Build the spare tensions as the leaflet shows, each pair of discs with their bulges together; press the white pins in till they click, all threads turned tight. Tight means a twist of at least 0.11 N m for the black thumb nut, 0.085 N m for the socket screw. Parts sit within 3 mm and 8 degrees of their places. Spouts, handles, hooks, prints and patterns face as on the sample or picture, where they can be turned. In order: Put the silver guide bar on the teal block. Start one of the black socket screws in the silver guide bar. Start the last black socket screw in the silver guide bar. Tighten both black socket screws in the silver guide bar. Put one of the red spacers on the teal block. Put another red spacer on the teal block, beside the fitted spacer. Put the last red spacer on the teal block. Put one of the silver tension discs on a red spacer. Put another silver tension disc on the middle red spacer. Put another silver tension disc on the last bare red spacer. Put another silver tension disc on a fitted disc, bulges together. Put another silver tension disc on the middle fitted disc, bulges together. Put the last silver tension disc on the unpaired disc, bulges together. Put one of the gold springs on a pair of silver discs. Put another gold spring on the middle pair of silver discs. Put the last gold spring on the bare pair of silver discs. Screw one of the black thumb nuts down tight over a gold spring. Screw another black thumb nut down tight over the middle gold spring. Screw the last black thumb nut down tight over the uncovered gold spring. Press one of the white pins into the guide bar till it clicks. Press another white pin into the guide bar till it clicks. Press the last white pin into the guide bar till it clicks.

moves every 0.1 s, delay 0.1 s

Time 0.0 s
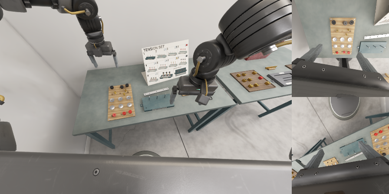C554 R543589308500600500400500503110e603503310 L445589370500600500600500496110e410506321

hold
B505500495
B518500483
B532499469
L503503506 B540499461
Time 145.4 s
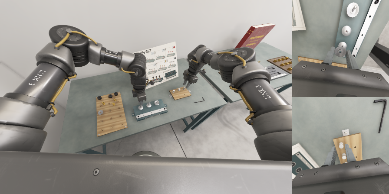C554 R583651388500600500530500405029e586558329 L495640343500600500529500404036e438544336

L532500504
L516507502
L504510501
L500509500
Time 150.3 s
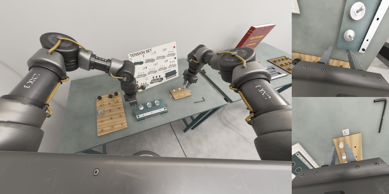C554 R583651388500600500530500405029e586558329 L477649340501600500529500404050e424548335

L446498492e452493487
L446498492
L447498492
L446499491
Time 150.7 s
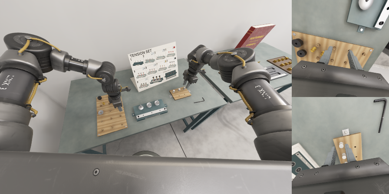C554 R583651388500600500530500405029e586558329 L454649337501600500529500404050e403547330

L446498492
L446498492e456493472
L449500492e458499470
L464508494e470513477
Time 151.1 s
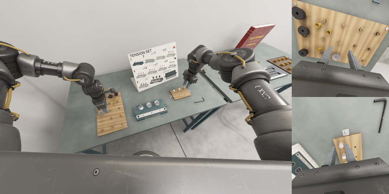C554 R583651388500600500530500405029e586558329 L431648334500600500529500404050e382545319

L481515497e485519488
L493512500500500501500
hold
hold
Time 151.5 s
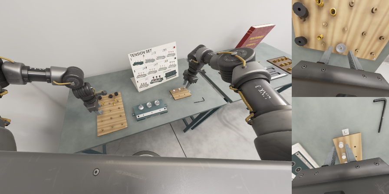C554 R583651388500600500530500405029e586558329 L421652332500600500529499404050e374550313

L500499499
hold
hold
L500508498
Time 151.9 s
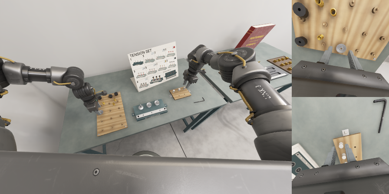C554 R583651388500600500530500405029e586558329 L421652332500600500529500404050e373550313

L501514497
L501515497
L500511499
L500507499
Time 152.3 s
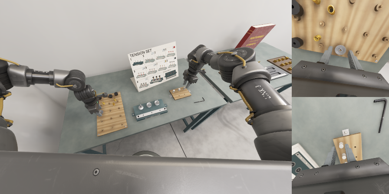C554 R583651388500600500530500405029e586558329 L421656331500600500529500404050e374553313

hold
hold
hold
L500500500501500500460
L500500500500500500460
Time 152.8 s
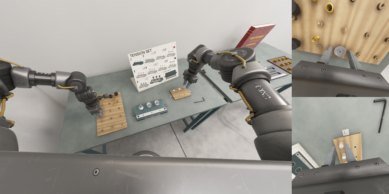C554 R583651388500600500530500405029e586558329 L421658331500600500529500404050e374554313

L500500499500500500460
L500499500500500500460
L500500499500500500490
L500500499500500500490
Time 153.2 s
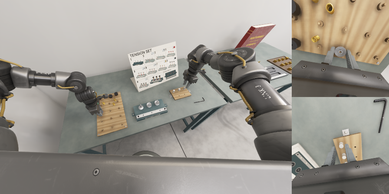C554 R583651388500600500530500405029e586558329 L421658331500600500529500404036e374554313

L502492500500500500490
L505479500
L517471501
L534473503e524481519
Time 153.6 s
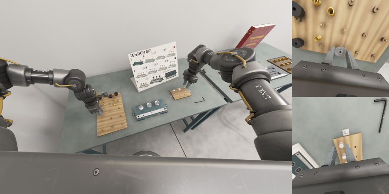C554 R583651388500600500530500405029e586558329 L423653331500600500529500404036e374552313

L548480506
L555487508
L556492508
L556493507
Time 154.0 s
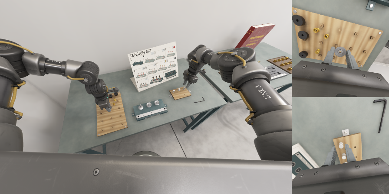C554 R583651388500600500530500405029e586558329 L442645334499600500529500404036e387546323

L556492506500500499500e551495521
L555492506e551494518
L556492507e551495515
L556493507e553499511
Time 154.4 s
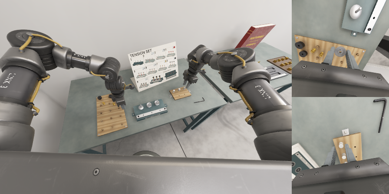C554 R583651388500600500530500405029e586559329 L466643337500600500529500404036e410546332

L555494507e551499508
L551492507e547497505
L541496505e539498502
L522505502e521506501
